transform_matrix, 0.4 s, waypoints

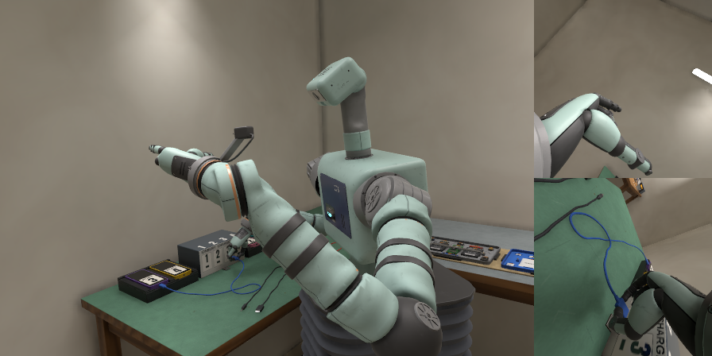R 317 -427 45, 22 -27 -94, 78 63 0, 6, tips 15 26 90, 15 51 92, 5 38 53. L 453 215 496, -7 -100 5, -98 6 -21, 61, tips 13 11 103, 13 -89 104, 5 -37 63. Base. Camera 431 951 566, -17 -97 -17, -98 18 -5
right matrix: -0.594 0.775 0.216 0.317 0.728 0.632 -0.266 -0.427 -0.342 -0.001 -0.940 0.045; gripper: 0.006; thumb: 0.015 0.026 0.090; index: 0.015 0.051 0.092; middle: 0.005 0.038 0.053
left matrix: -0.202 -0.977 -0.071 0.453 0.063 0.059 -0.996 0.215 0.977 -0.205 0.049 0.496; gripper: 0.061; thumb: 0.013 0.011 0.103; index: 0.013 -0.089 0.104; middle: 0.005 -0.037 0.063
base: 0.000 0.000 0.000

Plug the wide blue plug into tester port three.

right matrix: -0.601 0.769 0.216 0.316 0.724 0.639 -0.260 -0.432 -0.338 0.000 -0.941 0.041; gripper: 0.000; thumb: 0.016 0.033 0.087; index: 0.016 0.044 0.088
left matrix: -0.202 -0.977 -0.071 0.453 0.063 0.059 -0.996 0.215 0.977 -0.206 0.050 0.496; thumb: 0.013 0.010 0.103; index: 0.014 -0.089 0.104; middle: 0.005 -0.036 0.063
